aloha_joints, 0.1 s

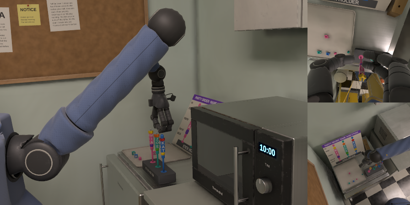R joints 0 134 -2 114 -66 36 -84, 551 -615 172, 2 -3 -100, -90 -44 0, 18, tips 0 -21 158, 15 20 160, -15 20 160. Torso joints 481. Base. Camera -1040 -617 597, 98 2 -18, 1 -100 -5
[-0.009, 2.337, -0.039, 1.988, -1.160, 0.629, -1.475, 0.12, 0.000, -0.021, 0.158, 0.015, 0.020, 0.160, -0.015, 0.020, 0.160, 0.481, 0.000, 0.000, 0.000]

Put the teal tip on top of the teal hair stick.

[-0.047, 2.348, -0.026, 2.004, -1.106, 0.610, -1.761, 0.12, 0.000, -0.021, 0.158, 0.015, 0.020, 0.160, -0.015, 0.020, 0.160, 0.481, 0.000, 0.000, 0.000]
